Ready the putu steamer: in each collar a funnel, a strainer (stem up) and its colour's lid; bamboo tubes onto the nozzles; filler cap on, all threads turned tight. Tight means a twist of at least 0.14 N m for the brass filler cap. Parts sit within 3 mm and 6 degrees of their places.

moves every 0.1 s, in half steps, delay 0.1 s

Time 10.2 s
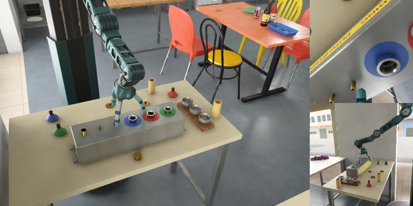C536 R469676480500600500568500426148t500416653i573542653m427542653e450594519

hold
R493490489499498502500t500506500i495497500m505497500
R483476471497496505500t500512500i490494500m510494500
R483466463498504503500i490494500m510494500
R494464468497518501500t500509500i491495500m509495500
R510470480498530496500t500506500i491495500m509495500
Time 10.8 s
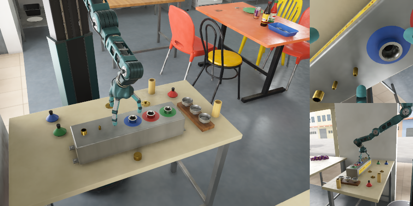C536 R467671474498600499567500425128t500427653i563536653m437536653e450589516

R523480493500536493500t500505500i491495500m509495500e503466480
R532490501498538492500t500505500i491495500m509495500e504474486
R537494504498538492500t500507500i491495500m509495500e503488495
R538498507500538493500t500508500i490495500m510495500e502500504
R538498507500538493500t500508500i490494500m510494500e502510504
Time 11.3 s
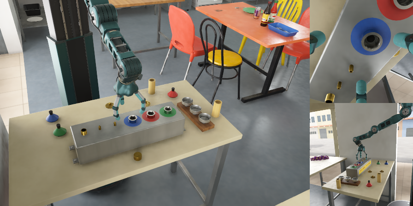C536 R474667473503600497540496408103t500437653i550529653m450529653e450583512

R538498507499538494500t500508500i490494500m510494500e503516507
R539498510500536496500t500508500i496498500m504498500e503516511
R538498511502536497500t500508500i496497500m504497500e502514513
R539496513502538497500t500508500i497498500m503498500e503516511
R539496513501538498500t500500499i498499499m502499499e503518514
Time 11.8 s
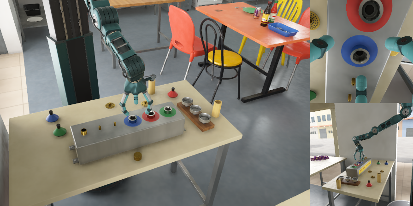C536 R484667475505600496507495400079t500449653i540523653m460523653e451585514

R538496514503538499500t500509499i487492497m513492497e504520517
R535496515503538499500t500503500i499500500m501500500e505522515
R536496518504538500500t500505500
R536494518503538502500
R538492519503538502500
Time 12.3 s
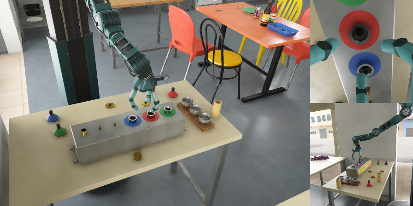C536 R493666479503600497473498404069t500455652i536521652m464521652e452590518

R536492522503538502500
R536492522502538504500
R535492524502538504500
R535488524502538504500
R534488525505538503500
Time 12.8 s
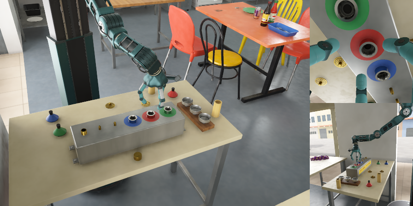C536 R502664485499600499443499418071t500456652i538522653m462522653e454595523

R535486527503538502500
R535486527501538503500
R535484527501538503500
R535484527502536501500
R534484525500534500500
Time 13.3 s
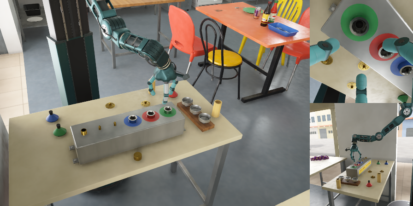C536 R511660492497600502419498442071t500456652i538522653m462522653e456601530

R530484521498532499500
R527484517498528496500
R522486514498524496500
R519488512498518496500
R515490507499514497500
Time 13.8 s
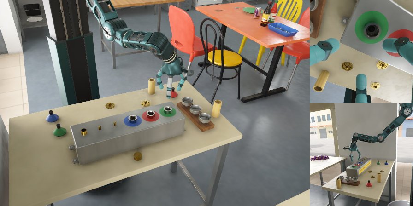C536 R518656496499600501407499464071t500456652i538522653m462522653e456605536

R511494505498510499500
R505496503498506499500
hold
R500500500
hold
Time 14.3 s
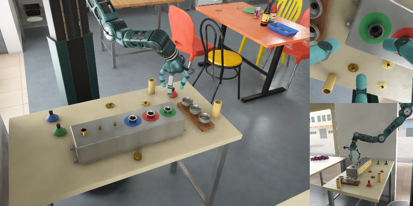C536 R520655497500600500405500470071t500456652i538522653m462522653e457606538

hold
B497500505
B490500518
B481499536
R499496506 B472499553
R498494511 B465498564
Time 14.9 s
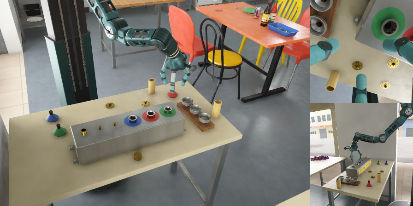C536 R524655508500600501407500464071t500456652i538522653m462522653e457606543

B461498570
R497498505 B461497572
B464498566
B470498555
B478499539
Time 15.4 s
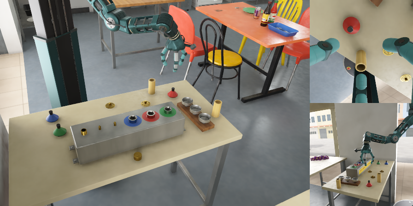C536 R525654554500600500418500442071t500456652i538522653m462522653e453606571

R503502495 B488499523
B499500510
R504504493 B510500512
B521500527
R507504497 B531501544
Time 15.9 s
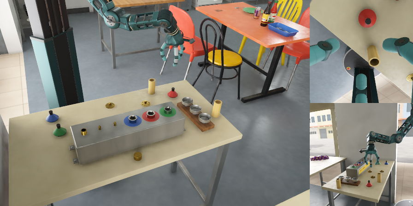C536 R527654566501600500423500436071t500456652i538522653m462522653e452606579

B541502558
R507502504 B548503568
R504502505 B553503574
B556504578
B556504578
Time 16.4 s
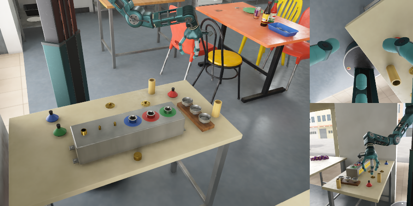C536 R555655592500600500439500421071t500456652i538522653m462522653e477606587

R499500502 B555504577
B550503569
B544503561
B535502549
B526501535
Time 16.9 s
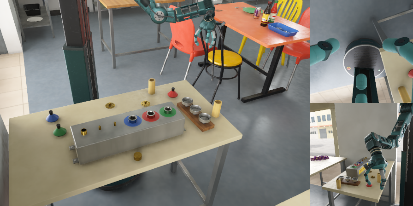C536 R579655628500600500460500408071t500456652i538522653m462522653e505606604

R495496497 B515501519
R496496495 B505501505
R497496493 B501501492
B502501479
B505500468
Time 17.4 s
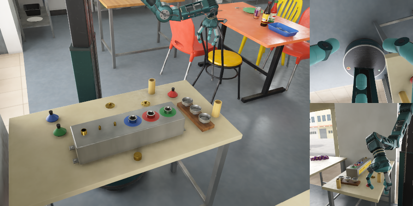C536 R583655633500600500463500407071t500456652i538522653m462522653e512606610

R504502498 B507500458
B509500449
B511500440
R499500497 B512500431
B512500425
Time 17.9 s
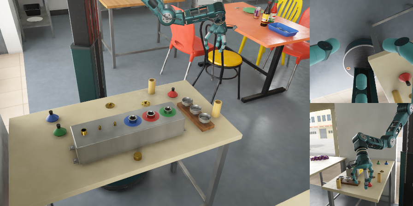C536 R591655607500600500448500414071t500456652i538522653m462522653e516606597

B513500420
B514499416
B515499413
R501500498 B514499412
B514499414
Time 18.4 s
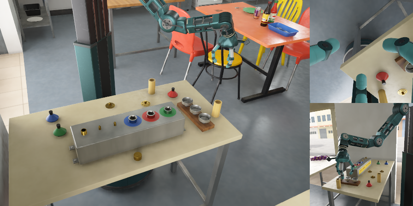C536 R593655561500600500426500433071t500456652i538522653m462522653e518606573

B514499416
B514499420
B512499426
B511500432
B510500440
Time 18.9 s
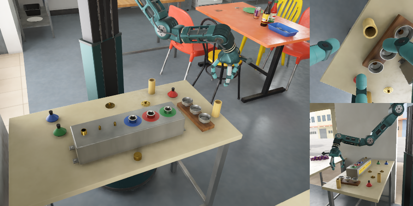C536 R583655517500600500410500456071t500456652i538522653m462522653e514606550

B509500450
R501500503 B507500460
B505500471
B503500482
R500498504
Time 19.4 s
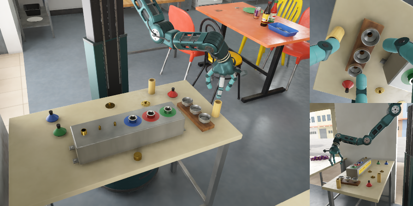C536 R572655496500600500405500470071t500456652i538522653m462522653e508606536

R501498506
hold
hold
hold
hold
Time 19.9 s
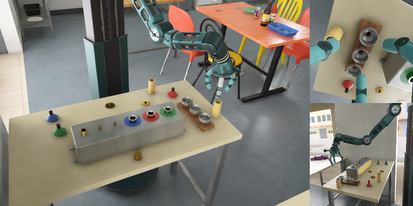C536 R572655496500600500405500470071t500456652i538522653m462522653e508606536

R499500502
R491502511500502500500
R482506522
R473512533500504500500
R465516544500506500500
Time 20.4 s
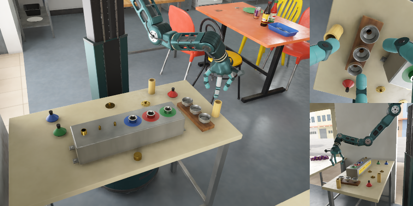C536 R570655498500600500404500471071t500456652i538522653m462522653e506608538

R456520555502508501500
R448524564502508501500
R444526569500508500500
R442526570499510502500
R448524564499510502500
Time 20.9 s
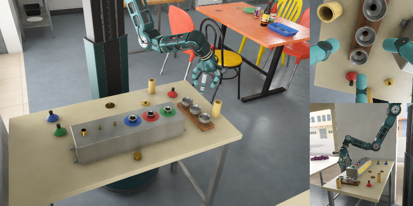C536 R557661514501600500402501478071t500456652i538522653m462522653e495621551

R454522556502508501500
R462518547502506501500
R469516539502506501500
R477514530
R482512522500502500500
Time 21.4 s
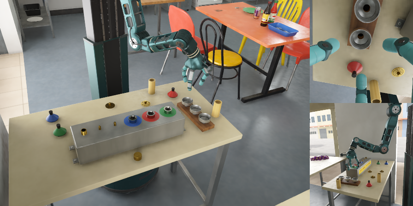C536 R547666526500600500401500485071t500456652i538522653m462522653e482628563

R490506513
hold
hold
hold
R501504498
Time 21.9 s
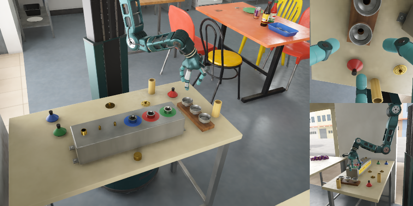C536 R545667529500600500401500485071t500456652i538522653m462522653e479629566

R500516500e501518498
R500534500e500536500
R500548500e500546500
R501554498e499544502
R500552500e499544502
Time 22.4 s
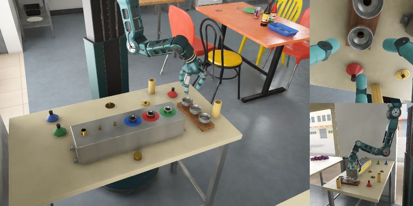C536 R545674529500600500401500485071t500456652i538522653m462522653e479634566

R500542500e500544500
R500524500e502538497
hold
hold
hold
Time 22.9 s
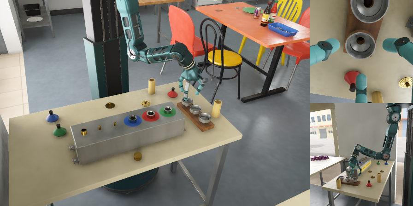C536 R545682529500600500401500485071t500456652i538522653m462522653e479644566

hold
hold
R498514503
R494528506
R494538506
R498542503t500503500i497498500m503498500
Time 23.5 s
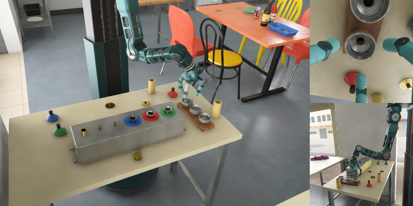C536 R545684529500600500401500485071t500456652i538522653m462522653e478644567

R499540502t500508500i492496500m508496500
R500534500t500505500i497498500m503498500
R500524500t500504499i494496498m506496498
R500516500t500501500i498499500m502499500
R500508500t500504500i496498500m504498500
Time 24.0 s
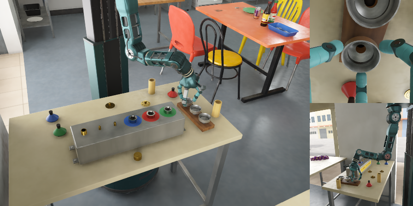C536 R544693530500600500401500485059t500462652i533519652m467519652e477644568

Ri501501501m503498501
Rt500501500i499499500m501499500
Rt500505499i492495498m507496498
Rt500510497i485491495m513492495
Rt500513496i482490493m517490493
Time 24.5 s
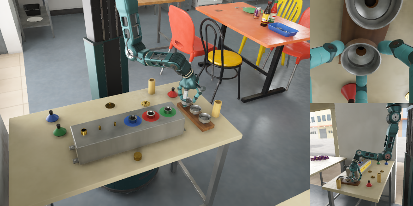C536 R545694530500600500401500485054t500463652i530518653m470517652e476644568

R500498500
R500482500
R500462500i484491494
R498446496
R493438489
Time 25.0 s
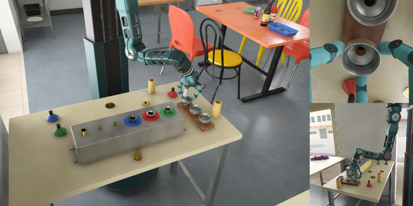C536 R544690530500600500401500485052t500464652i530517652m471517652e477644568

R481434474500502500500
R467436458502504501500
R453436443502510501500
R443436432500516500500
R436438428499522502500
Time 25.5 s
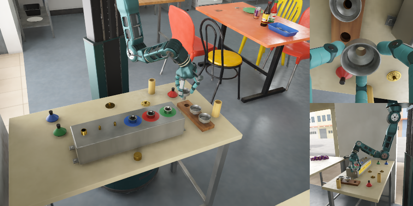C536 R537673520500600500401500490052t500464652i530517652m471517652e479643563

R432444427499526502500
R429456425502528501500
R424468422500526500500
R422480421499524502500
R421490423499520502500
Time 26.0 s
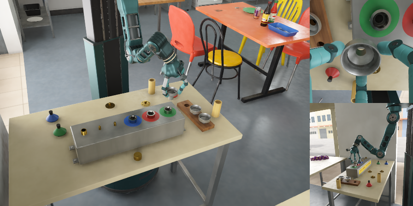C536 R518661501501600500401501512052t500464652i530517652m471517652e478641553

R429498428499516502500
R437502435499514502500
R448506447499510502500
R456506457500508500500i484490494
R468506468i484490494m515492495
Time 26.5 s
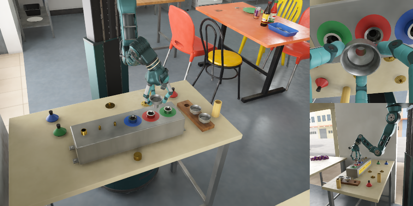C536 R502661484500600500403500525052t500464652i530517652m471517652e473638544

R475506475499504502500
R487504487
hold
hold
R502500501
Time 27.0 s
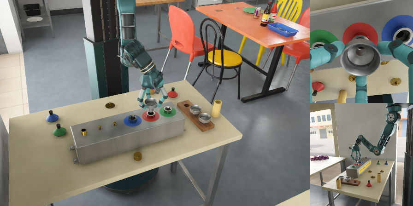C536 R497662480500600500404500527052t500464652i530517652m471517652e471637541

hold
R501506503
R501512506
R501518506
R501520503
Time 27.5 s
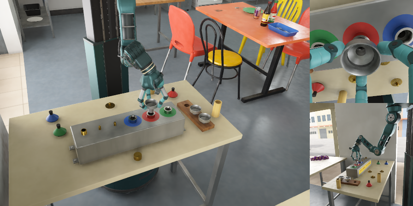C536 R498664481500600500404500527052t500464652i530517652m471517652e471638542

R500520500
R500518500
R500518500
R500518500
R500514500
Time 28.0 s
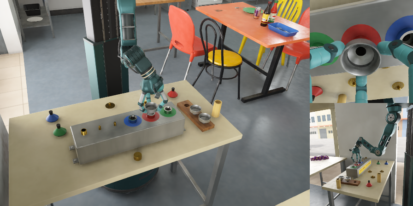C536 R498669481500600500404499527052t500464652i530517652m471517652e471639544

R500510500
hold
hold
Rt500509497i488492496m511493496
R500502500t500503499i496497499m504498499
Rt500499500i501500500m499500500
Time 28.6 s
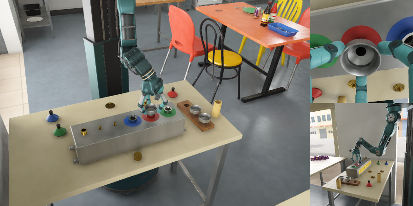C536 R498671481500600500404500527052t500464652i530517652m471517652e471639545

Rt500499500i501501500
Rt500498500i501501500m499501500
R500498500t500498500i502501500m498501500
R500482500t500495500i504503500m495503500
R502468501t500497500m496502500
R510466504t500496500i505503500m494503500
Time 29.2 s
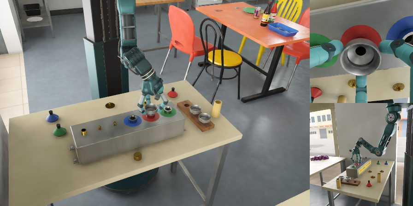C536 R498670481500600500404499527060t500461652i533519652m468519652e471639545

R521472511500498500500
R537478520
R553482528500498500500
R571482537501498498500
R583484544501496498500
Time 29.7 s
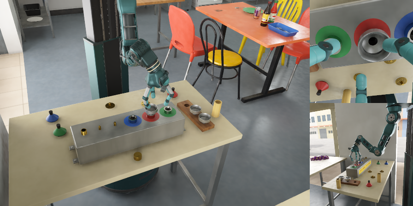C536 R505663484500600500403500526070t500457652i538522652m462522652e474638544

R590492549
R590506549
R587526549
R581544548
R579556547500498500500
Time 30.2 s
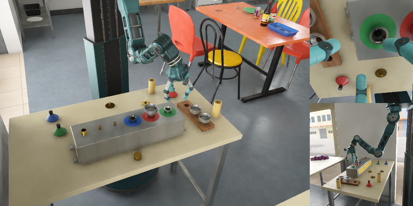C536 R527663496500600500403500524070t500457652i538522652m462522652e481639549

R575560546500496500500
R570554543
R563546539499496497500
R554536534
R544530527
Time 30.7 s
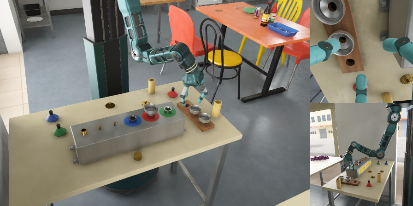C536 R546676507499600500402499522070t500457652i538522652m462522652e486640556

R534522521498498499500
R524516515
R514508508500498500500
hold
hold
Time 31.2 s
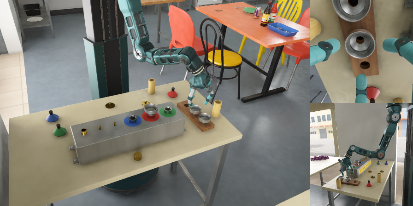C536 R554682513500600500402500520070t500457652i538522652m462522652e488640558

hold
hold
R500514500
R500528500
R500538500
R500540500t500502500i498499500m502499500
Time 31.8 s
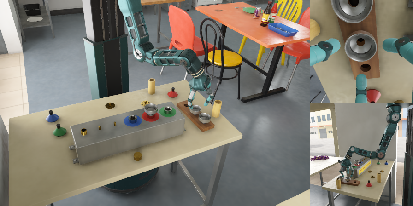C536 R554685513500600500402500520070t500457652i538522652m462522652e488640558

R499538502t500507500i493496500m507496500
R499532502t500502500i499499500m501500500
R499524502t500504500i494497499m506497499
R500518500t500501500i499499500m501499500
Rt500504500i496498500m504498500
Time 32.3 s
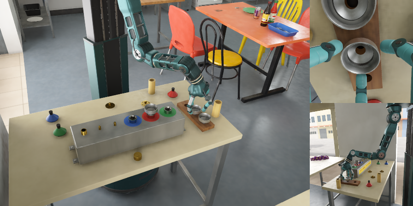C536 R553694513499600500402499520060t500461652i533519652m467519652e487641559

Rt500504501i497498501m503498501
Ri496498501m503498501
Rt500501500i498499500m501499500
Rt500505498i492495497m508496497
Rt500511496i486492494m514492495
R500498500t500513496i483490494m517490494
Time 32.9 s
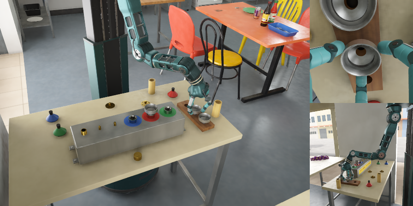C536 R554694513500600500402500520054t500464652i530517652m469518652e487641559

R500482500i484491494m516491494
R500462500
R497442498
R490432494m515491495
R473426483500496500500
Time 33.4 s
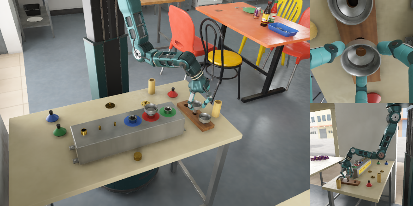C536 R553686512500600500402500520052t500465652i530517652m470517652e487641559

R456426473500492500500
R442422464500484500500
R438422459502476501500
R430432454502474501500
R423452450502476501500
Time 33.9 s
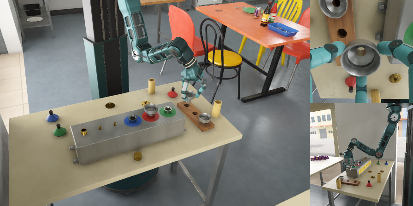C536 R541666505500600500400501507052t500465652i530517652m470517652e486639553

R421472449500482500500
R426486452500486500500
R435498457501490503500
R447504465501494503500
R460508473
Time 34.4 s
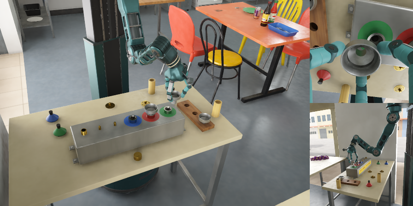C536 R522661493500600500400500493052t500465652i530517652m470517652e481637544

R471508482500498500500
R485504491
hold
hold
hold
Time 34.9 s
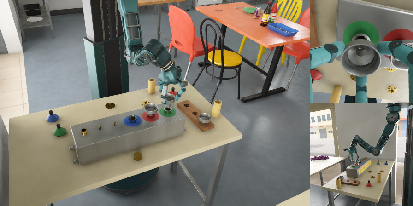C536 R517663489500600500400500492052t500465652i530517652m470517652e478637542

R501508498
R501518498
R500524500
R500524500
R500524500i485490494m514491495
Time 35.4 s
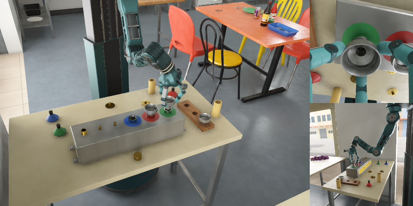C536 R517666489500600500400500492052t500465652i530517652m470517652e478637543

R499524502i485490494m514490495
R500518500i485490494m514490495
R500514500i485490495m514490495
Ri486490495m514490495
Ri486490495m514490495
